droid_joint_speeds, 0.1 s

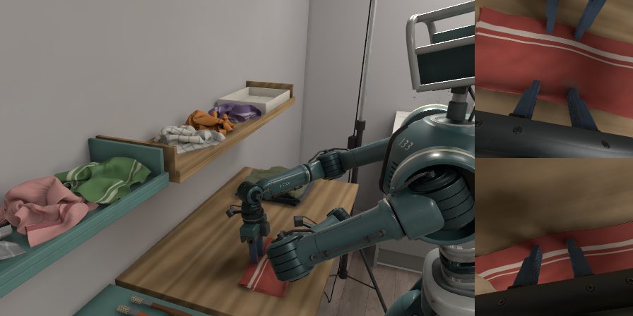R joints 63 7 -78 62 -111 89 54, 488 -15 818, -14 0 -99, -1 -100 0, 39. L joints 59 13 -105 111 -160 92 105, 374 -14 822, 58 -1 -81, -2 -100 0, 42. Torso joints 426. Base. Camera 138 973 1509, 37 -87 -33, -92 -39 1

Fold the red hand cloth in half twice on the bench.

[-0.02, 0.01, -0.01, 0.03, -0.01, -0.02, 0.02, 0.62, -0.01, 0.01, -0.01, -0.04, -0.02, -0.05, -0.01, 0.62, 0.000, 0.000, 0.000, 0.00]
